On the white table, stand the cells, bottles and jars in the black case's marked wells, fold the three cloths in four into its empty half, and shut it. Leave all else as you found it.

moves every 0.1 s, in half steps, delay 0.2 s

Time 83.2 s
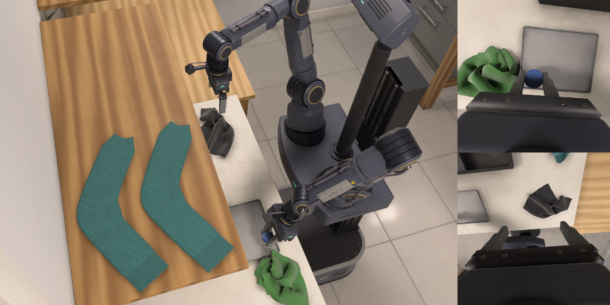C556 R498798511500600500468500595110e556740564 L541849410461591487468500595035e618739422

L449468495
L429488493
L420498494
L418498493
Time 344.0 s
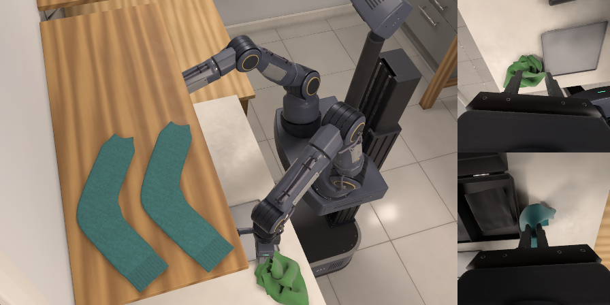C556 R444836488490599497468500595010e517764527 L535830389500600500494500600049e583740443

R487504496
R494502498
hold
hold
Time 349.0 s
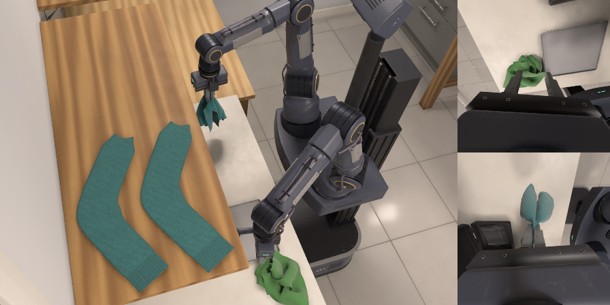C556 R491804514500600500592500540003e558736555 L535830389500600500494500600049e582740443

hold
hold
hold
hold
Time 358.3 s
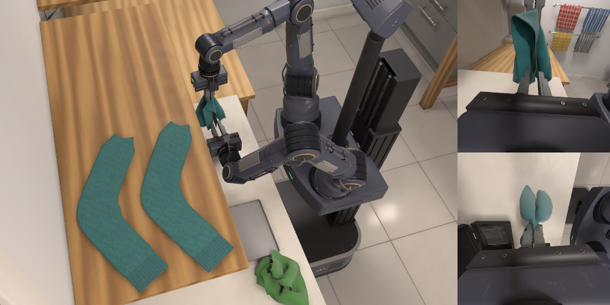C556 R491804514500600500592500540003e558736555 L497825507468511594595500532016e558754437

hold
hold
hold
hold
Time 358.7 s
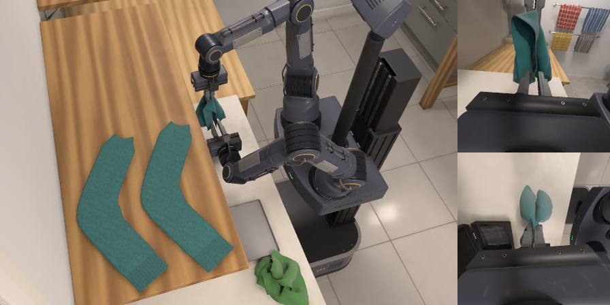C556 R491804514500600500592500540003e558736555 L497825507468511594595500532016e558754437

hold
L502500501500500500484
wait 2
L503498499
hold
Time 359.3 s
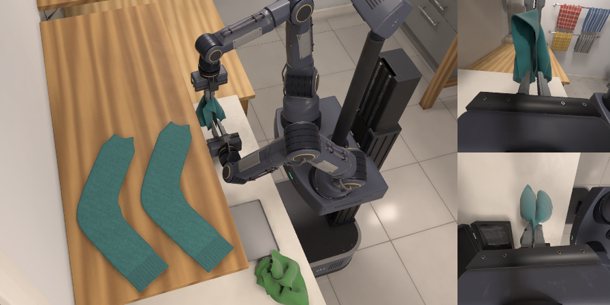C556 R491804514500600500592500540003e558736555 L497825507468511594595500532002e558754437

hold
hold
L503494499496500499500
L504490495492500497500
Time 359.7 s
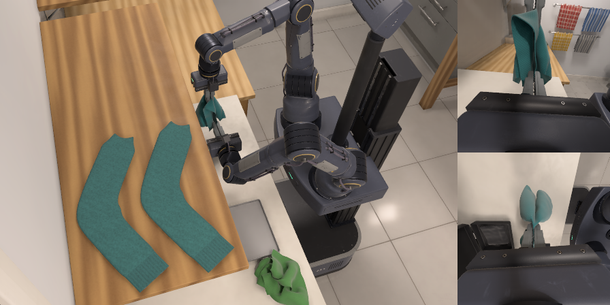C556 R491804514500600500592500540003e558736555 L497825506468511594595500532002e558754437

L506488489489500496500
L507484485483500494500
L508478482477500492500
L511474480475500492500
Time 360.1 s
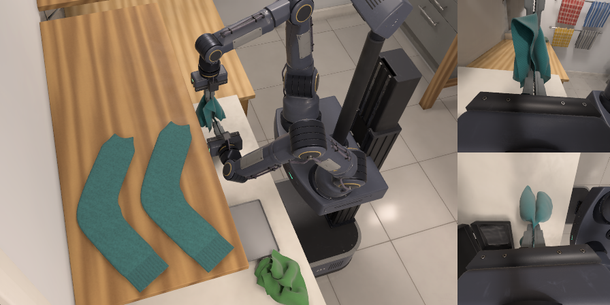C556 R491804514500600500592500540003e558736555 L497823504469520593595500532002e563750438

L511478480479500493500
L508482482481500494500
L504486487485500495500
L503488491491500497500
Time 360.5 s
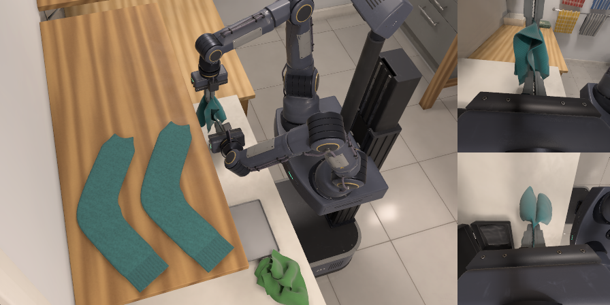C556 R491804514500600500592500540003e558736555 L499818500470536588595499532002e574744439

L504494495
hold
hold
hold
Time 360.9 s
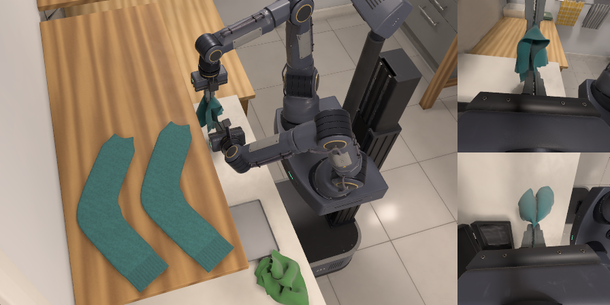C556 R491804514500600500592500540003e558736555 L499817499471540587595499532002e576743440

hold
R502498501500500500537
hold
hold
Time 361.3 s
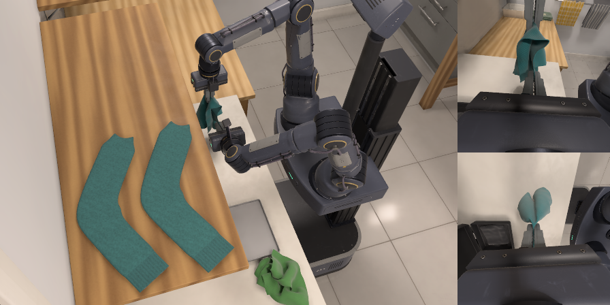C556 R491804514500600500592500540003e558736555 L499817499471540587595499532002e576743440

hold
hold
hold
hold
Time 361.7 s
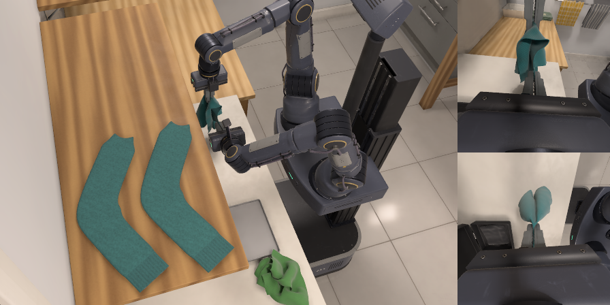C556 R491804514500600500592500540012e558736555 L499817499471540587595499532002e576743440

hold
hold
hold
hold
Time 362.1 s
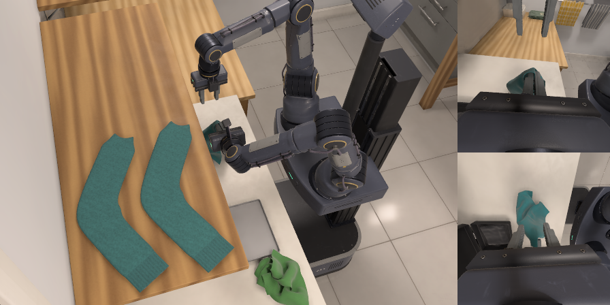C556 R491804514500600500592500540040e558736555 L499817499471540587595499532002e576743440

R501498504 L503496499496500499500
R498496512 L503492497491500497500
R497494522 L504486495487500496500
R495494528 L503484492484500497500
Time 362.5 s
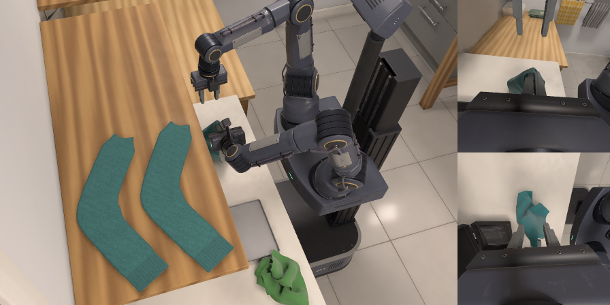C556 R491804515500600500592500540040e558736556 L500816498471543585595499532002e578742440

R491494533 L504480489480500496500
R489492539 L506478487477502492500
R487490546 L505472485472500490500
R487492546500496500500 L505470485470498488500
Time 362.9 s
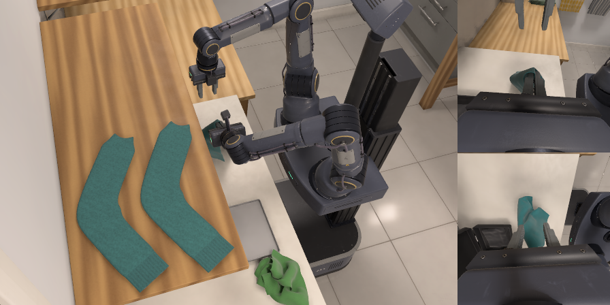C556 R489802522500600500592500540040e558736559 L500812496474556579595500532002e583740442

R488496542501484503500 L503470486473488487500
R490502537501472503500 L502472488478480484500
R494506532503466503500 L501472492482476485500e521492524
R494506530503466503500 L501472492482476485500e518492527
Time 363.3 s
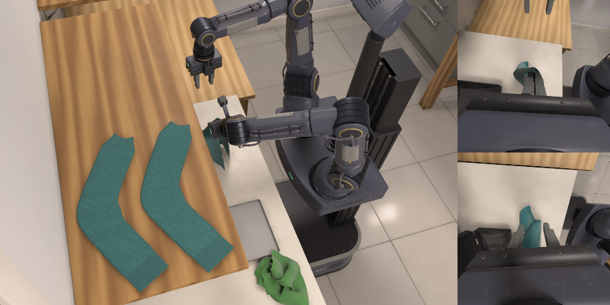C556 R486802532499600500587501550040e558736563 L500806493475573564592497539002e589737446

R494506530501466503500 L503472492482476485500
R492508531501466503500 L501472492482476485500
R492508531503466503500 L501472492480476485500
R492506529503466503500 L503472492480474485500
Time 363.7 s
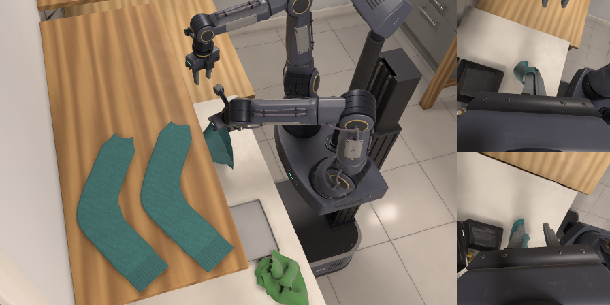C556 R484804538497600501571501571040e558737566 L500800491473583548583494556002e592736451

R494506530503466503500 L503472492482474485500
R495506528501466503500 L503474492482476485500
R494508530501466503500 L503472492480476485500
R492508531503466503500 L504472493480476485500
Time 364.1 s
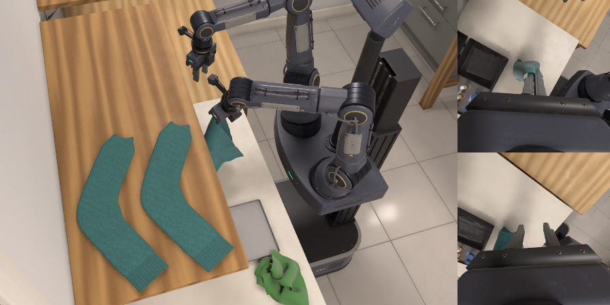C556 R482805545495600502550501587040e558737569 L500794489476592531570495571002e592736458

R492506529503466503500 L504470493482476485500
R494506525501466503500 L505472491484476486500
R496508520500466506500 L504476493487474487500
R498508512499468508500 L504484495491474489500
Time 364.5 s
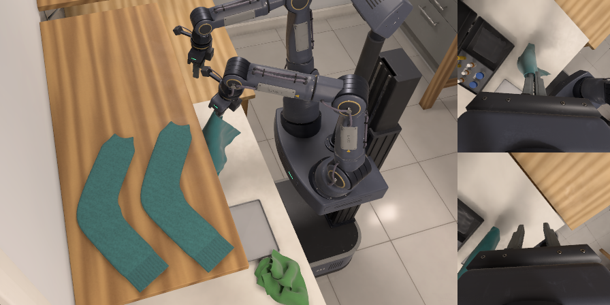C556 R480807551492600501526501597040e559738572 L501788488482598514556498583002e588737465

R501508504499468510500 L504488495494472492500
R500510500497468509500 L501492496497470495500
R501510498497468509500 L501492496501470496500
R501510496497468509500 L501492496502470494500
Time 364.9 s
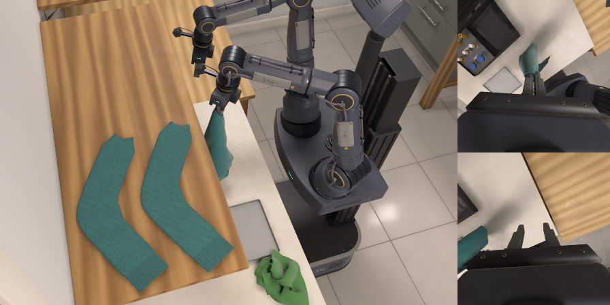C556 R479810553486599497502503600040e561738576 L501786487487599506537499593002e585738470

R503510497496468511500 L503492497500470494500
R503510497496468511500 L503492499499470496500e490506522
R503510497497468509500 L503492499499470496500
R501510496497468509500 L501492496499470496500
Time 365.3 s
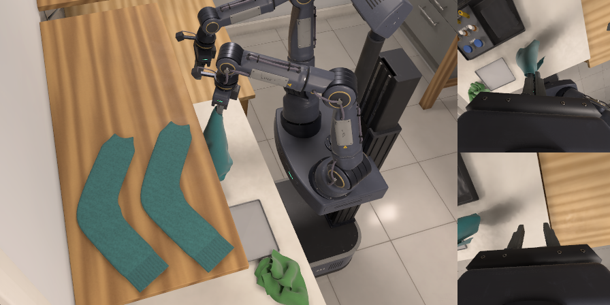C556 R479812552480597490477505597040e564739580 L501784487490599504515498599002e583739473

R501510496496468511500 L501492496500470494500
R503510497496468511500 L503490497500470494500
R503510497495468509500 L503492497499470496500
R503508497495468509500 L503492497501470496500
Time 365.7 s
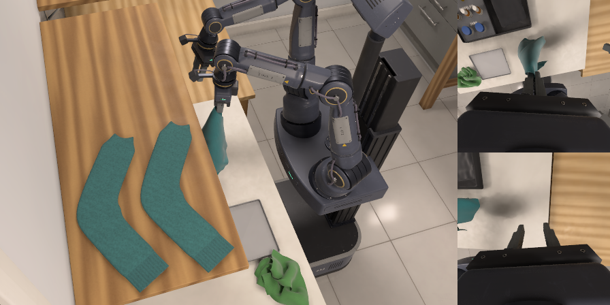C556 R479815552476595482454505588040e566739582 L500782486494600501492498600002e580740476

R503510497496468511500 L503492497501468496500
R504510495496468511500 L503492497499470496500
R504510495497468509500 L503492497500470494500
R504510495497466509500 L501492496500470494500
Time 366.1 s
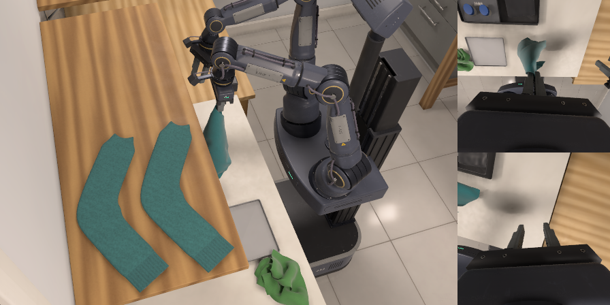C556 R479818551474593473433503575040e567739583 L501781486497600500470499595002e578742478

R506510489492468510500 L501496496499472496500
R510512482487472508500 L503498499501472498500
R513514475484472505500 L504500499500474500500
R514516471480474504500 L503504499500476500500
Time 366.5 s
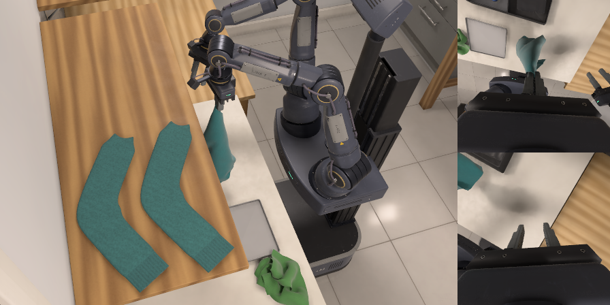C556 R480820549476589462418502557040e566739582 L500780486500600500449500586002e575743479

R515516469477474505500 L501506498500476500500
R515516467477474505500 L501506498500474500500
R515514467477474505500 L503504499500476500500e500504513
R515514467477474505500e456500466 L503504499500476500500
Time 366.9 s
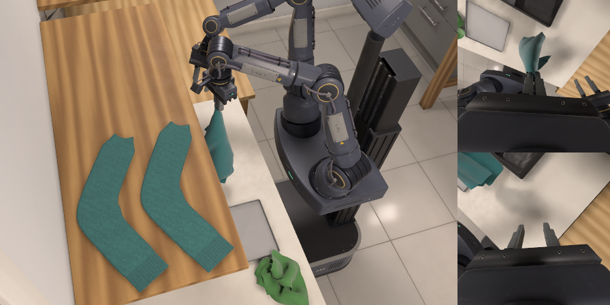C556 R482824543482581444408507539040e561739578 L500781486500600500434500575002e575743480

R515514469477474505500 L503504499500476500500
R517514468478474503500 L503504497500474500500
R517514470478474503500 L503506497500474500500
R516512472477474505500 L503506499499476502500
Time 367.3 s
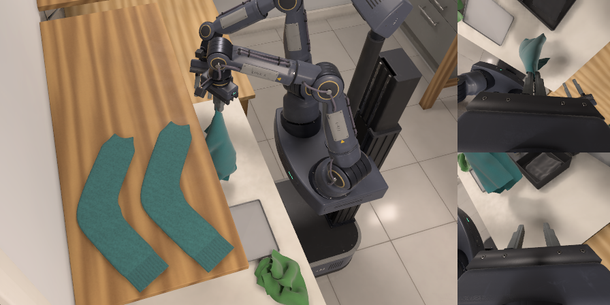C556 R485828536493569428402509519040e551739572 L500783486501600500421501562002e576744482

R516514472477474505500 L501504498499476502500
R518514472477474505500 L501504498500476500500
R518514470477474505500 L503504499500476500500
R518514472478476503500 L503506499500476500500
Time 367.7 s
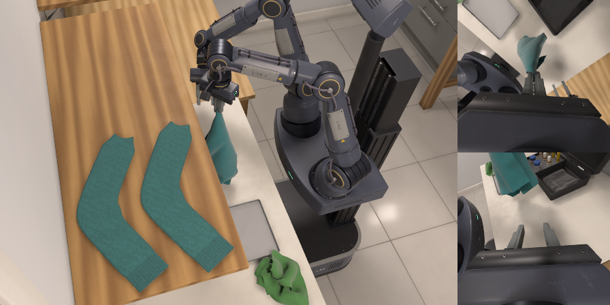C556 R488831530506556418400507498040e540743568 L500784485500600500411500546002e576744484

R517512474480478504500 L503504499500478500500
R513510479484480503500 L503504497500480500500
R513508481486482504500 L503502497500484500500
R511506485489486502500 L503500499500488500500
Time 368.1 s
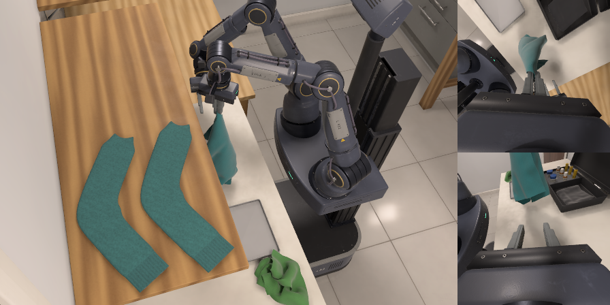C556 R491834525519544412402503480040e530748566 L500785485500600500405501531002e576744485

R507504492 L503500499500492500500
R503500497498498499500
L503498499
hold
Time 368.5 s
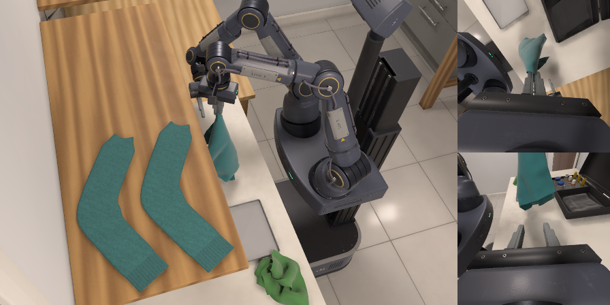C556 R492835523524539411403501474040e526751565 L500786485501600500403501525002e576745485

hold
hold
R503498497
R504500495 L505498497
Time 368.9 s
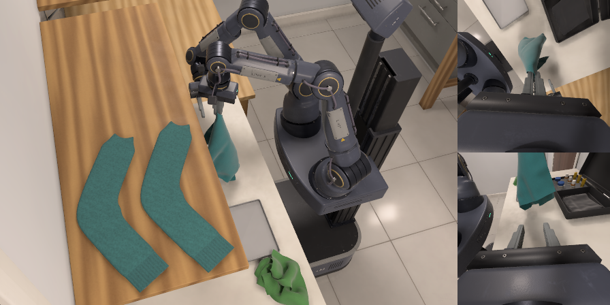C556 R492835523524539411403501474040e526751565 L499786485501600500403501525002e576745485

hold
hold
hold
R505500497497496501500 L503500499500498500500
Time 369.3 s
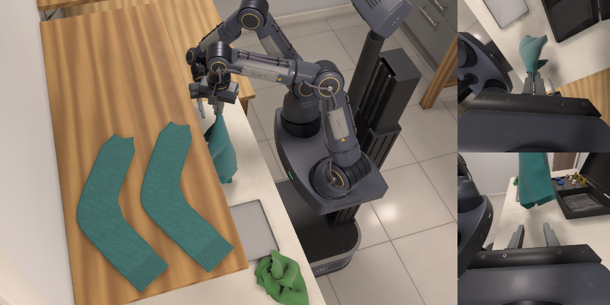C556 R492835522524539411403501474040e526751565 L500786485501600500403501525002e576745485

R506500496496494501500 L503500499500496500500
R504500495 L503500499500496500500
hold
R503498499499500502500
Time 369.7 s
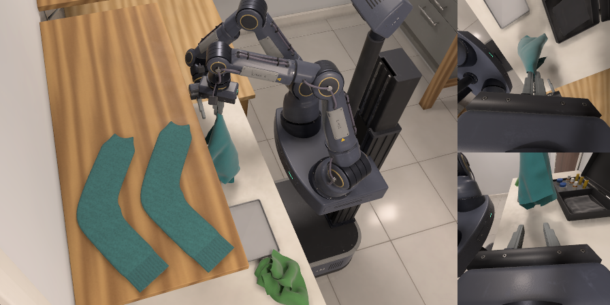C556 R493836522527537411404501471040e524752565 L500786485501600500403501523002e576745485

hold
R503498499
hold
hold
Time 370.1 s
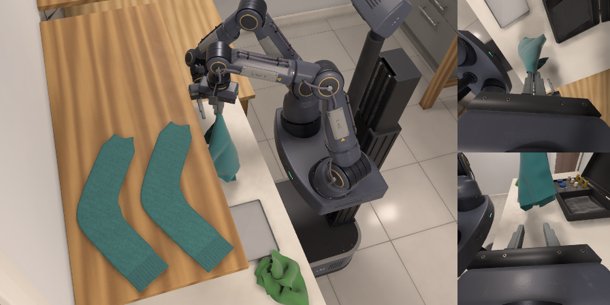C556 R493836522526537411404500471040e525752565 L500786485501600500403501523002e576745485

hold
hold
hold
hold
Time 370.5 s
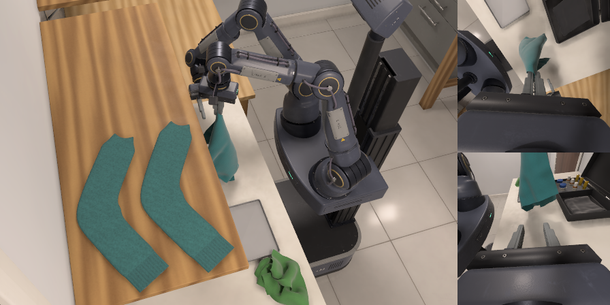C556 R493836522526537411404500471040e525752565 L500786485501600500403501523002e576745485

hold
hold
hold
hold
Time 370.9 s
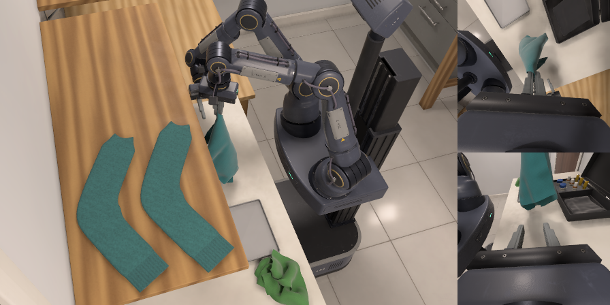C556 R493836522526537411404500471040e525752565 L500786485501600500403501523002e576745485

hold
hold
hold
hold
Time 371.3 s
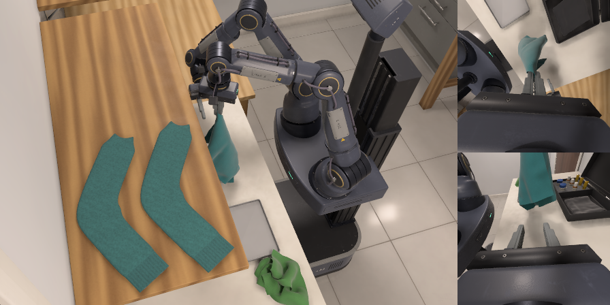C556 R493836522526537411404500471040e525752565 L500786485501600500403501523002e576745485

hold
hold
hold
hold
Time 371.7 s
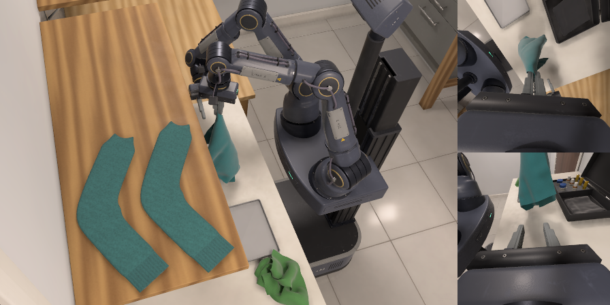C556 R493836522526537411404500471040e525752565 L500786485501600500403501523002e576745485

hold
hold
hold
hold
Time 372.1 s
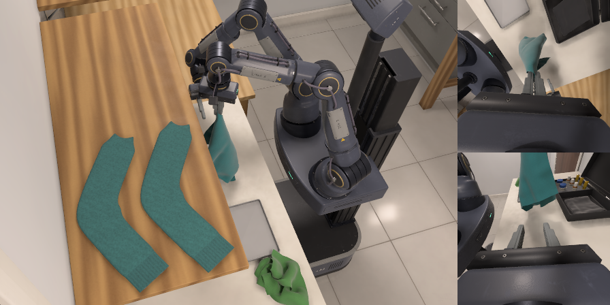C556 R493836522526537411404500471040e525752565 L500786485501600500403501523002e576745485

hold
hold
hold
hold
